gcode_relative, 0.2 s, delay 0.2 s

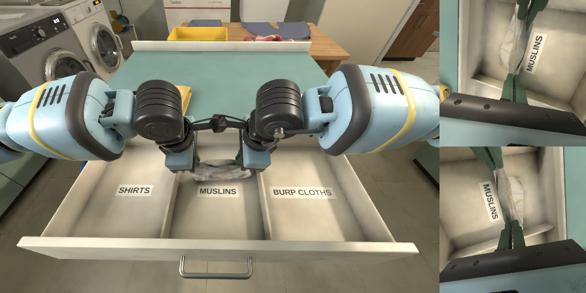R 521 -53 783, 27 18 -95, 96 -1 27, 4. L 518 63 783, 27 -14 -95, -96 1 -27, 2. Base. Head 0 48. Camera 239 0 1149, 67 0 -74, 0 -100 0

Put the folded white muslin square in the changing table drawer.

T1 G91 G1 X-14.0 Y0.2 Z-13.4 A-0.2 B0.3 C0.0 S6.5
T2 G91 G1 X-13.9 Y0.0 Z-13.5 A0.0 B0.6 C0.0 S0.0
